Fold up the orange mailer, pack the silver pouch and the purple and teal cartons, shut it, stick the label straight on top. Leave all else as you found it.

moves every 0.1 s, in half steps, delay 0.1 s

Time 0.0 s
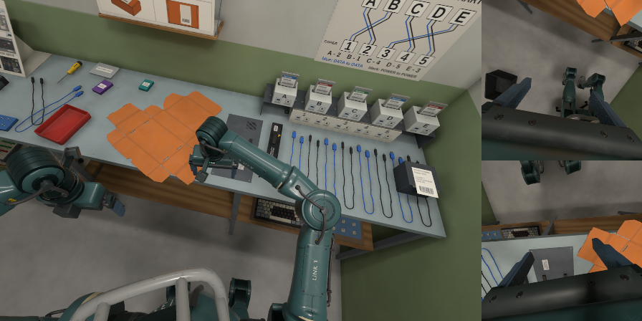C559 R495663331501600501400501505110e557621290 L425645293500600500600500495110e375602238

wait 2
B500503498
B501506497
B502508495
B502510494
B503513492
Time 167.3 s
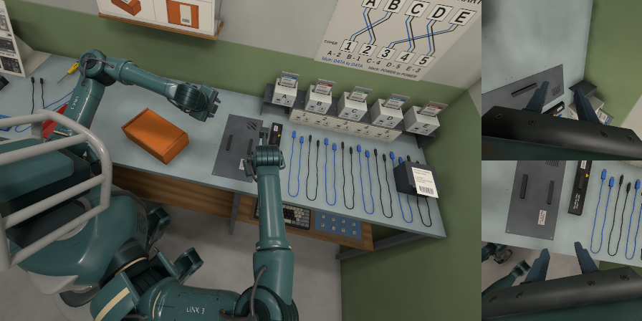C559 R533660336512592538596479519048e523610240 L491659400531577555539437567048e404619396

hold
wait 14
B500498500
B501492500
B502485500
B503478500
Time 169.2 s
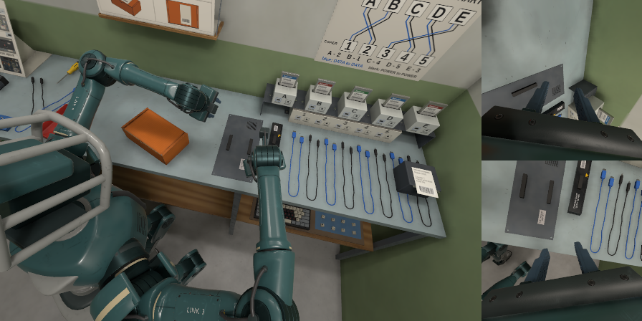C559 R535659335512592538596479519048e525610238 L492659399531577555539437567048e407619393

B504473499
B505470499
B505469500
B505469500
B504471499
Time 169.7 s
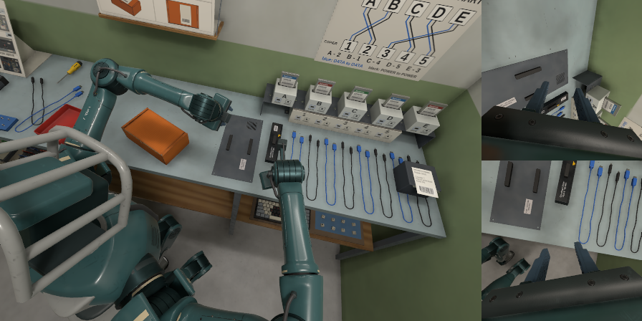C559 R547660324512592538596479519048e538610228 L505659389531577555539437567048e420619383

B503476499
B502482500
B502489500
hold
B503497497
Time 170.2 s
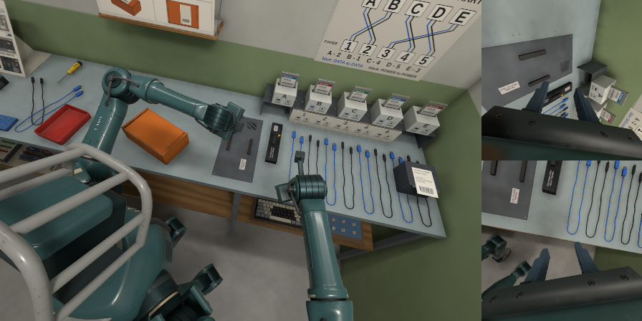C559 R556660317512592538596479519048e545610222 L514659382531577555539437567048e427619378

B507493492
B512487486
B517482481
B521478476
B525474472
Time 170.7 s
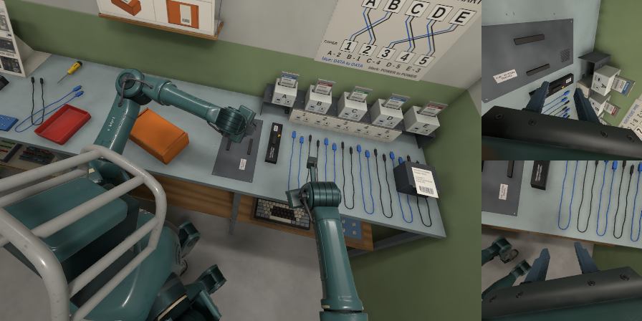C559 R567660311514592537597479514048e553610214 L528659377534577554542437565048e445619377

B528470468
B530467465
B532465463
B533463461
B534463461
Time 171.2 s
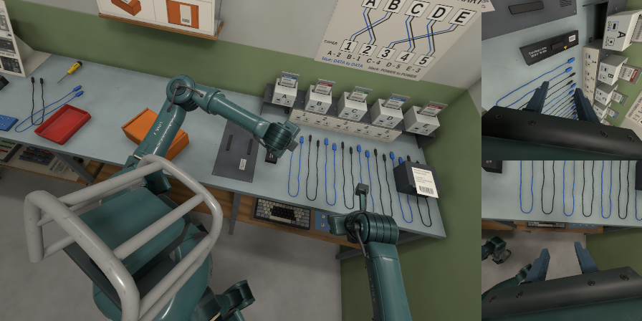C559 R596660290519592535598479501048e570610196 L566659361540577549551437559048e485619371

B534462460
B533463461
B532465462
B531467464
B529469467
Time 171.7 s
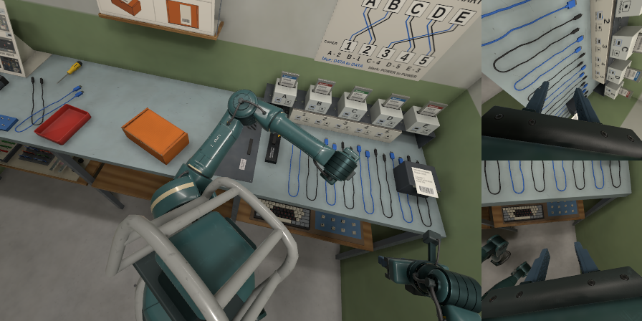C559 R626660262524592532597479486048e586610173 L607659337547577542559437550048e528619359

B525473471
B522477474
B518481479
B514485484
B509490490
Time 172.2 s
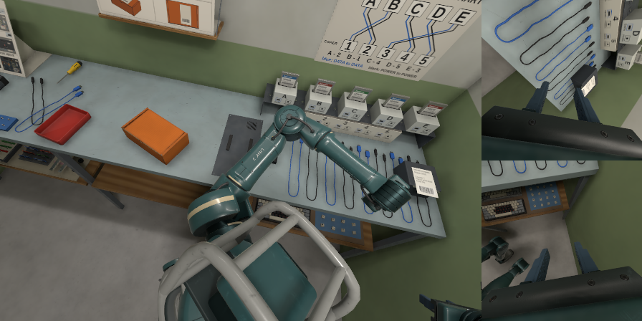C559 R643660241527592529595480477048e593610157 L632659317551577538564437544048e553619348

B504496495
hold
hold
hold
hold
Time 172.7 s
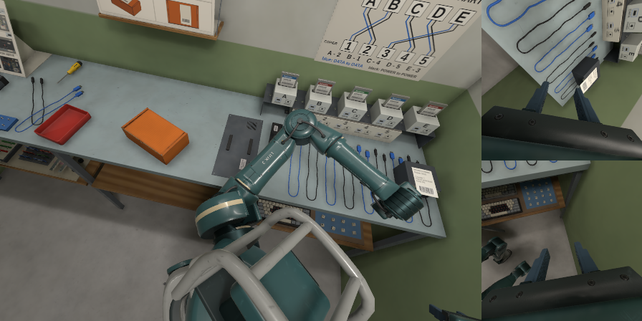C559 R645660238527592529595479475048e594610156 L634659314552577537564437543048e555619348

L547502509513496481460
L594502519525492463460
L609502520529492456460
L608500522531492454464
L606498520531490454500
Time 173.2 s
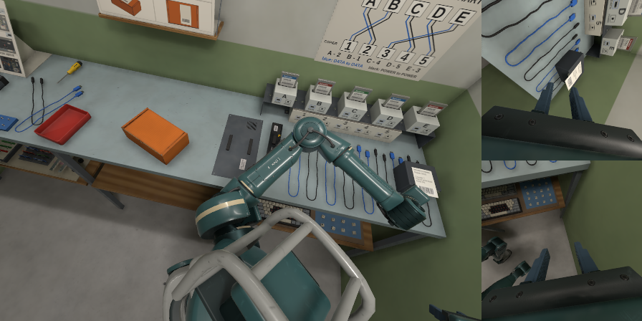C559 R645660238527592529595479475048e594610156 L653659319566554552543416533022e565623339

L606500517531490454500
L605500519529492453500
L595498517529494456500
L557498508520496472500
L518498498
